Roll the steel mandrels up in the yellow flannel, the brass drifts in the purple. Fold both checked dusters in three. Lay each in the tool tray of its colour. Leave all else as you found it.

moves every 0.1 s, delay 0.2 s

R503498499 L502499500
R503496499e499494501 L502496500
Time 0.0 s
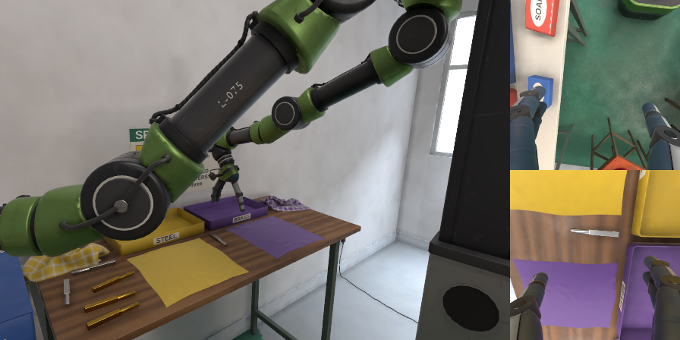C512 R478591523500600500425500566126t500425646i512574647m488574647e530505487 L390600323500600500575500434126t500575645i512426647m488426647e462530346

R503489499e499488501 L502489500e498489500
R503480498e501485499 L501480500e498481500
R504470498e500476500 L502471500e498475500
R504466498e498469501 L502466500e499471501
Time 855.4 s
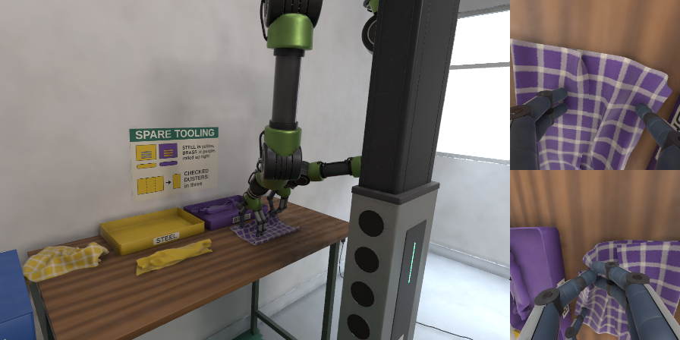C512 R525611562479595523568531434000t500494644i512504646m488504646e621533501 L502622537503600498432503573075t500552645i512460646m488460646e519535444

L502501497t500486498i500511499m500511499
Lt500494500i500508500m500508500
L501500498t500498501
L501500498500500501500t500500501m500503501
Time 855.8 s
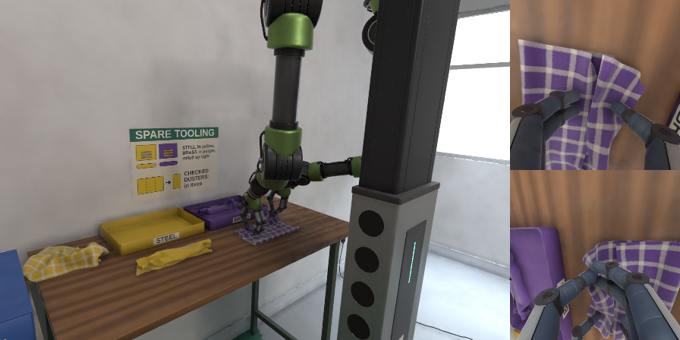C512 R525611562479595523568531434000t500494644i512504646m488504646e621533501 L502622536503600498432503573037t500528643i512474645m488475645e519535444

L502500498i500502501
hold
L501500498t500501501
L501500498501500500500
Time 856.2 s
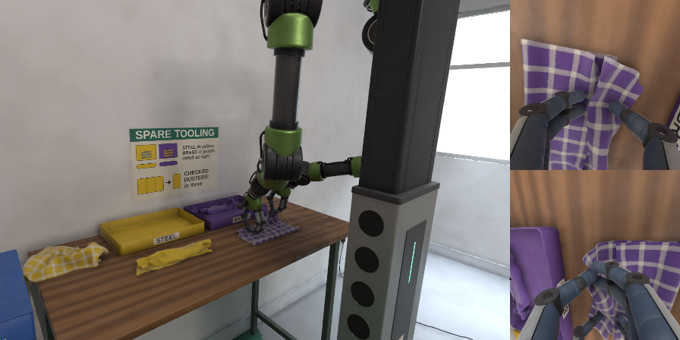C512 R525611562479595523568531434000t500494644i512504646m488504646e621533501 L502622536502600498432502573032t500528644i512479646m488479646e519535444

hold
hold
hold
L500497499t500499500i500501500m500501500
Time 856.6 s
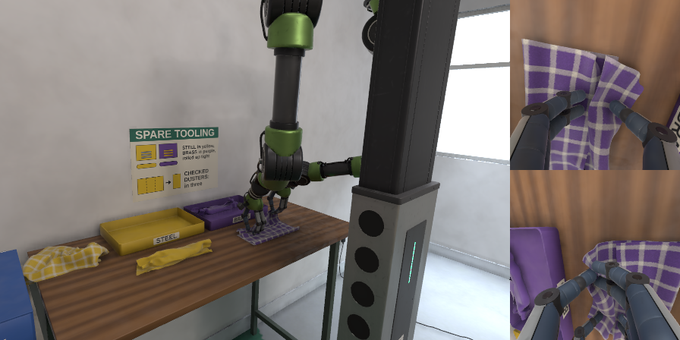C512 R525611562479595523568531434000t500494644i512504646m488504646e621533501 L502622536501600499432502574032t500529645i512479646m488479646e519535443

L498493499t500493498i500505499m500506499
L494489501499501499500t500486496i500510497m500511497
L489488504499502499500t500483494i500513496m500513496
L485490507498505498500t500489497i500509498m500509498
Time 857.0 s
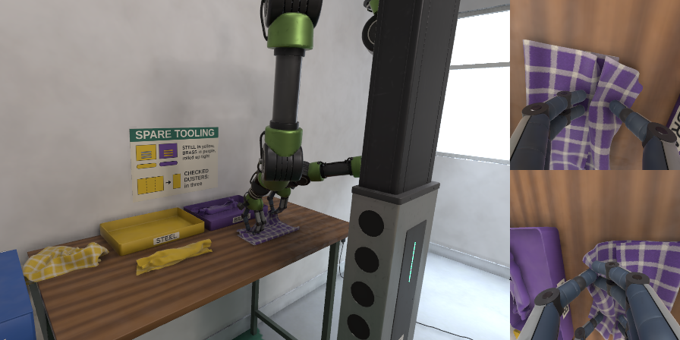C512 R525611562479595523568531434000t500494644i512504646m488504646e621533501 L502621536502600499432502573026t500525644i512482645m488482645e519535442

L482493510497507497500t500507504i500490503m500490503
L484497509497507497500
L488500506498506498500
hold
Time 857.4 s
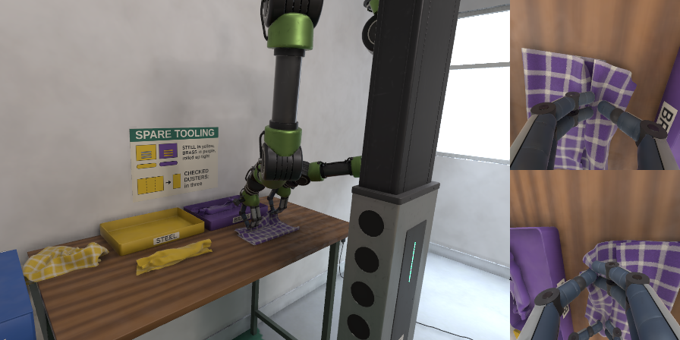C512 R525611562479595523568531434000t500494644i512504646m488504646e621533501 L497618538504600496436505577014t500517643i512486645m488486645e518535446

hold
L500499499501501500500
hold
hold
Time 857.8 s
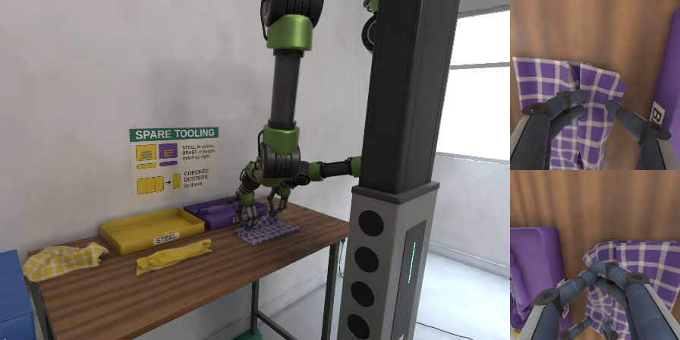C512 R525611562479595523568531434000t500494644i512504646m488504646e621533501 L495619539505600495440507579027t500523645i512479646m488479646e517535447

hold
L498501500500501501500
L496503501500502501500
L495505502501502501500
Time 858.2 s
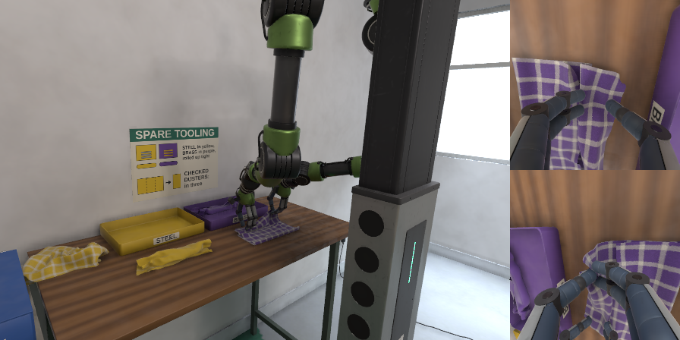C512 R525611562479595523568531434000t500494644i512504646m488504646e621533501 L495619539505600495440507580027t500523645i512478646m488479646e517535447

L495507502
L497508501501501501500
L498508501
L499506499501500501500
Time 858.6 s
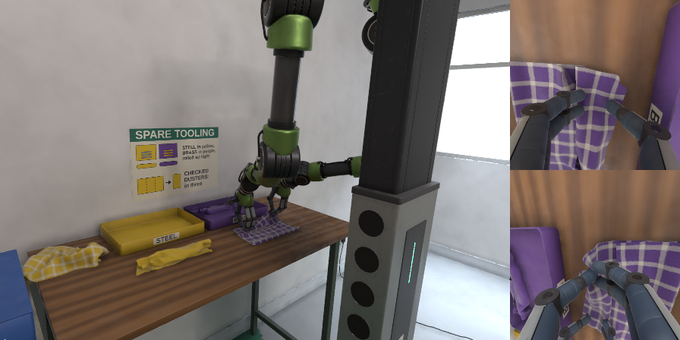C512 R525611562479595523568531434000t500494644i512504646m488504646e621533501 L493621540504600496442505581027t500523645i512478646m488479646e517535449

L500503499
hold
hold
hold
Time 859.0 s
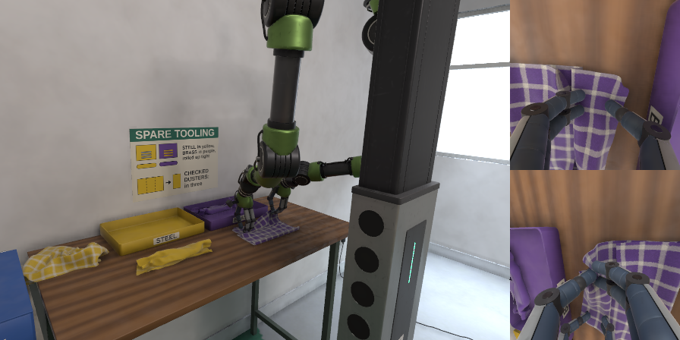C512 R525611562479595523568531434000t500494644i512504646m488504646e621533501 L493622541503600497441504581027t500522645i512478646m488479646e517535449

L501501498t500496500i500505500m500504500
L502501497500500501500
Lt500496500m500504500
L503501496t500496500i500505500m500504500
L503501496501500501500t500496500i500505500m500504500
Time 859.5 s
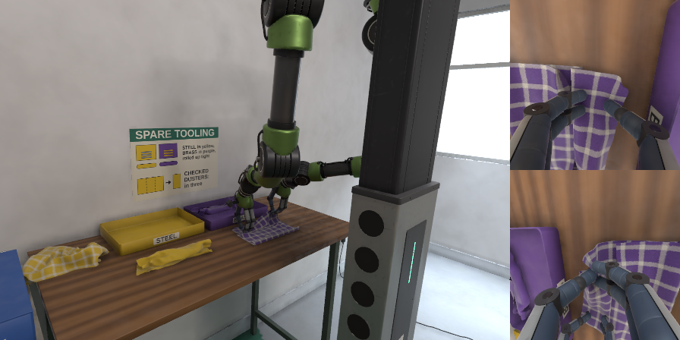C512 R525611562479595523568531434000t500494644i512504646m488504646e621533501 L493622540502600497441503581019t500519645i512483646m488482646e517535448

L503501495t500496500m500504500
Lt500496500i500505500m500505500
L502501496501500501500t500496500i500505500
L502501496t500496500i500505500m500505500
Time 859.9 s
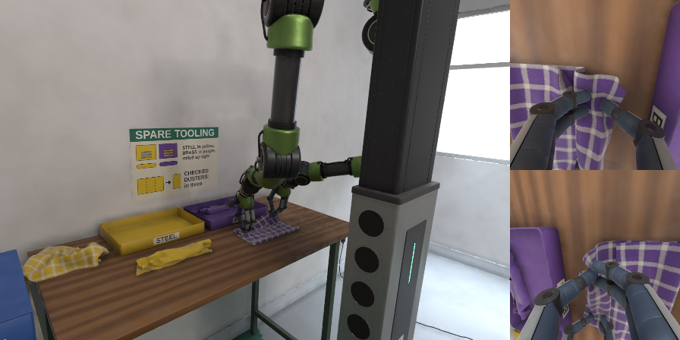C512 R525611562479595523568531434000t500494644i512504646m488504646e621533501 L494622540502600498441502581012t500515645i512487646m488486646e517535447

L503501496t500496500i500505500m500505500
Lt500496500i500505500m500505500
Lt500496500i500505500m500505500
Lt500496500i500505500m500505500
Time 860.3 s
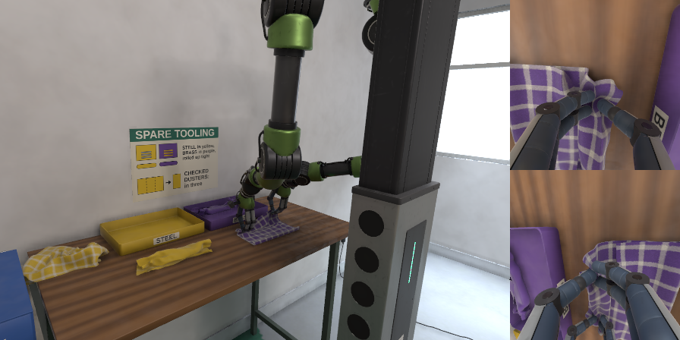C512 R525611562479595523568531434000t500494644i512504646m488504646e621533501 L494622539501600499441501581002t500511645i512493647m488491646e518535446

Lt500496500i500505500m500505500
Lt500496500m500505500
Lt500495500m500506500
Lt500494499m500501499
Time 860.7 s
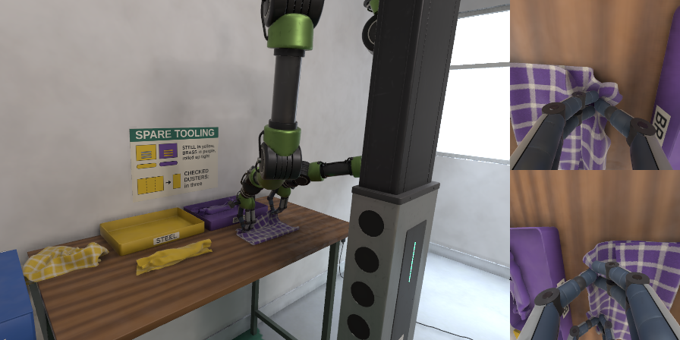C512 R525611562479595523568531434000t500494644i512504646m488504646e621533501 L494622539501600499441501581000t500508646i512497647m488494647e518535446

Lt500493497i500506497m500506497
Lt500484491i500514493m500514493
Lt500476485i500520489m500521489
Lt500475484i500521488m500523488
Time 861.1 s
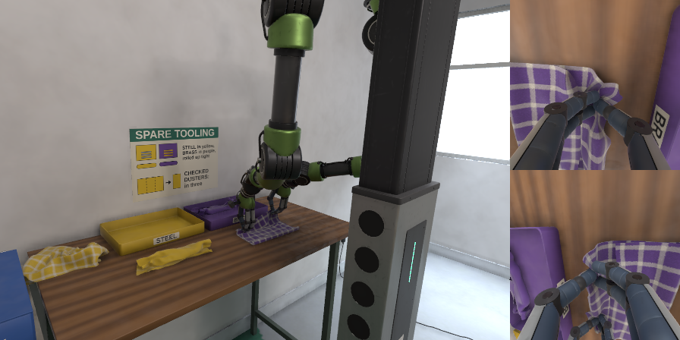C512 R525611562479595523568531434000t500494644i512504646m488504646e621533501 L494622539501600499441501581000t500505646i512499647m488494647e518535446

Li500519489m500522489
Lt500478486
L500500499t500479487
L500497499
L500493499
L500489499501500501500
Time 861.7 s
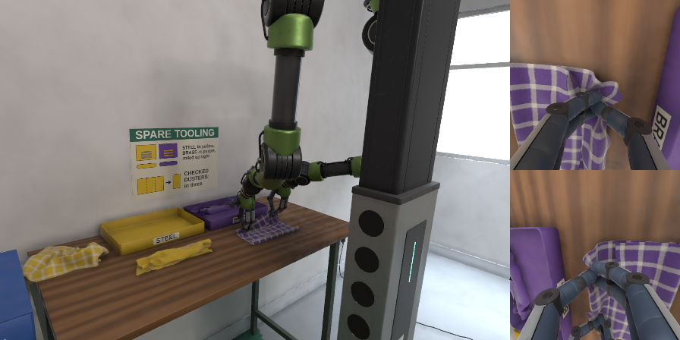C512 R525611562479595523568531434000t500494644i512504646m488504646e621533501 L495622539501600499441501581000t500502643i512501646m488497647e518535445

L501486499
L501486498m500517490
L501486499
hold
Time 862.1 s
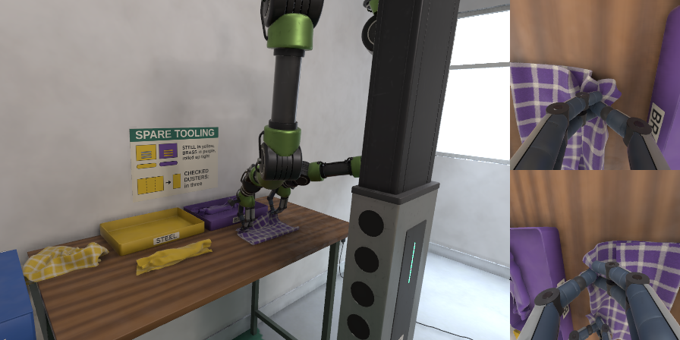C512 R525611562479595523568531434000t500494644i512504646m488504646e621533501 L494619539500600500441500581000t500501643i512501646m488499646e518535444

hold
hold
hold
hold
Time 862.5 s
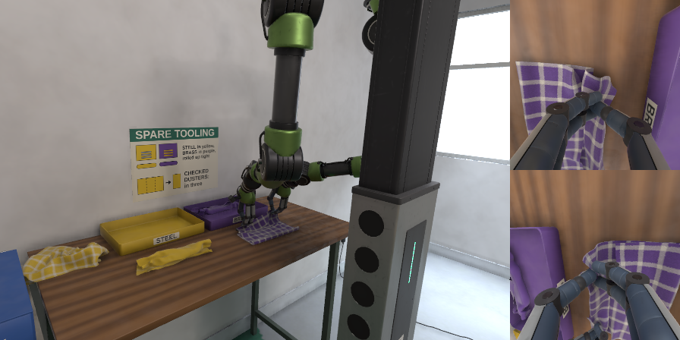C512 R525611562479595523568531434000t500494644i512504646m488504646e621533501 L494616539500600500441500581000t500501643i512501646m488499646e518535443

hold
Lt500490493i500508494m500508494
Lt500509500i500489500m500490500
L500499499t500520502i500480501m500485500
Lt500522503i500484501m500479501
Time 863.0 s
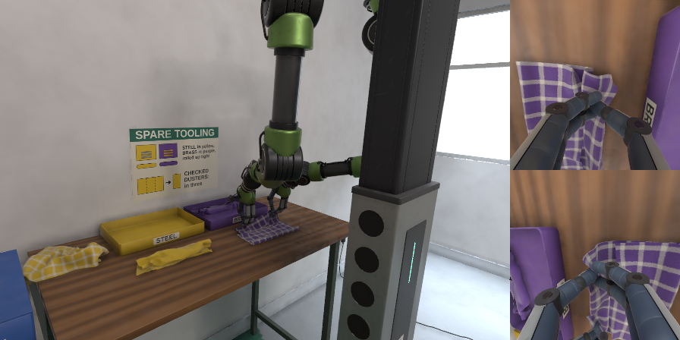C512 R525611562479595523568531434000t500494644i512504646m488504646e621533501 L494616539500600500441500581000t500503643i512499645m488497645e518535443

Li500483501
Lm500490501
hold
hold
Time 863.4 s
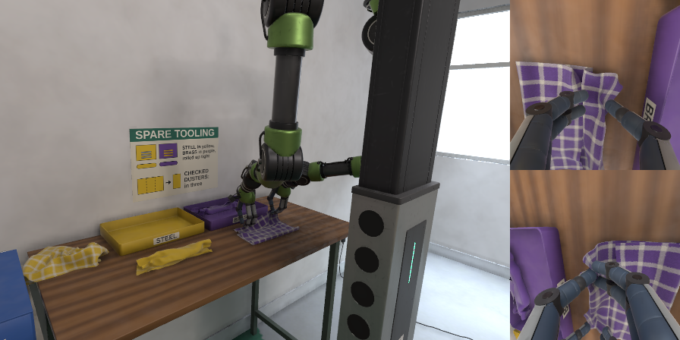C512 R525611562479595523568531434000t500494644i512504646m488504646e621533501 L494616539500600500441500581029t500524645i512479646m488478646e518535443

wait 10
L501499499
hold
hold
L498503500499499499500
L495506501498497498500
L493509502498497498500
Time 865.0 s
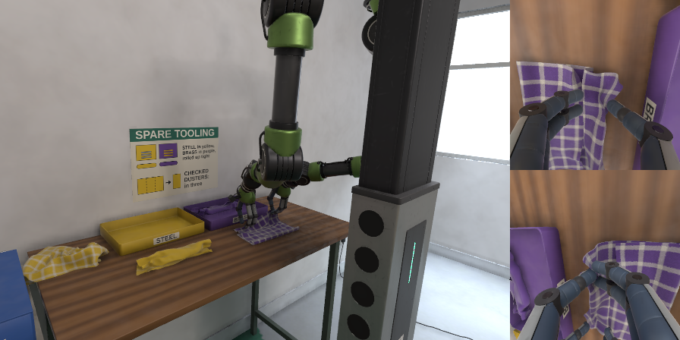C512 R525611562479595523568531434000t500494644i512504646m488504646e621533501 L494616539501600499441501581031t500525645i512476647m488477647e518535443

L494511502498497498500
L496513501
L498513501
hold
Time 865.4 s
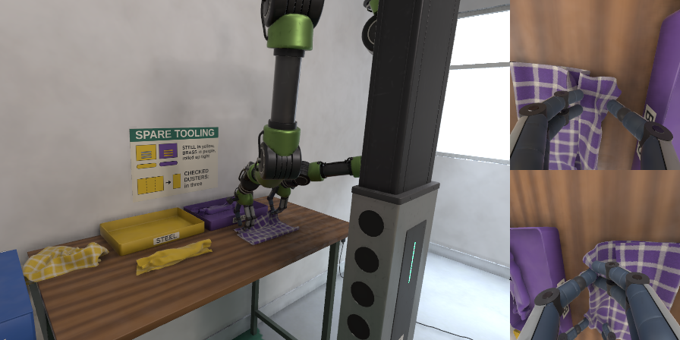C512 R525611562479595523568531434000t500494644i512504646m488504646e621533501 L492620540503600497439504579031t500525645i512476646m488477647e517535447

L500504499
L500501499
hold
hold
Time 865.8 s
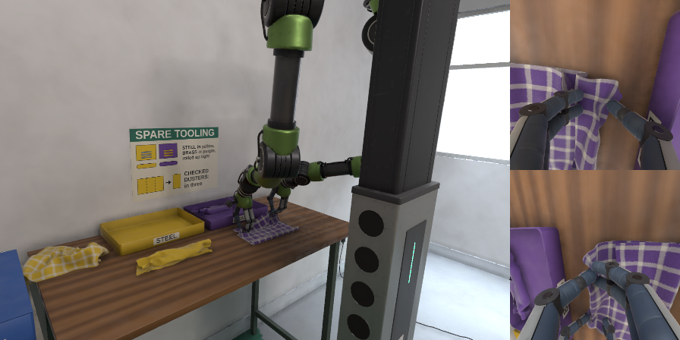C512 R525611562479595523568531434000t500494644i512504646m488504646e621533501 L492622540503600497439504579031t500525645i512476646m488476647e517535448

hold
Lt500496500i500504500m500504500
Lt500495500i500505500m500505500
Lm500505500
Lt500495500i500505500m500505500
Lt500495500i500505500m500505500
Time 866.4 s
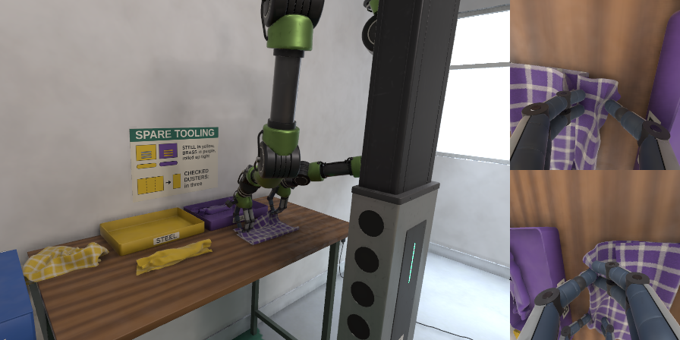C512 R525611562479595523568531434000t500494644i512504646m488504646e621533501 L492622540503600497439504579023t500521645i512480646m488480647e517535448

Lt500495500i500505500m500505500
Lt500495500i500505500m500505500
Lt500495500i500505500m500505500
Lt500495500i500505500m500505500
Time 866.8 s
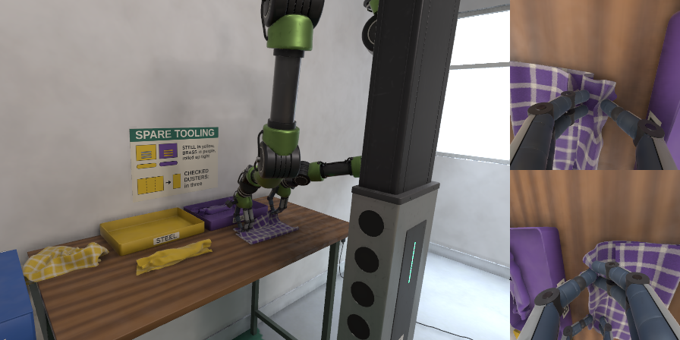C512 R525611562479595523568531434000t500494644i512504646m488504646e621533501 L492622540503600497439504579011t500514645i512486647m488486647e517535448

Lt500495500i500505500m500505500
Lt500495500i500505500m500506500
Lt500495500i500506500m500506500
Lt500494500i500506500m500506500
